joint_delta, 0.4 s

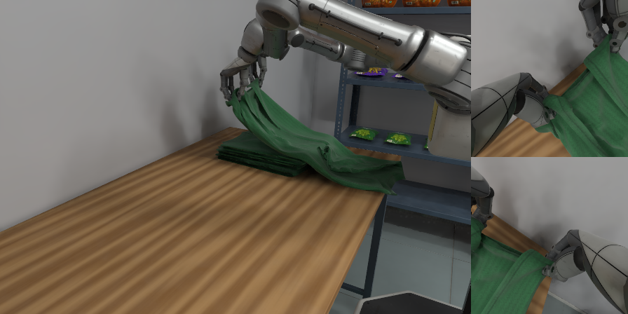R joints 75 44 -52 96 57 -91 60, 750 -144 240, -7 0 -100, 100 0 -7, 0, tips 17 43 135, 25 60 136, 7 59 137, -11 52 131. L joints 109 42 -104 97 78 -55 78, 734 37 217, -7 1 -100, -99 10 7, 1, tips 18 -46 132, 24 -63 135, 7 -64 136, -11 -58 132. Torso joints 653. Base. Camera 96 1095 475, 49 -80 -36, -85 -52 0

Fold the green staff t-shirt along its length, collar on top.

R500504502511500495506501t501512496i499493497m500495498r500500500 L503506499515487500515499t501486494i499511496m499506497r500500500 B474500500
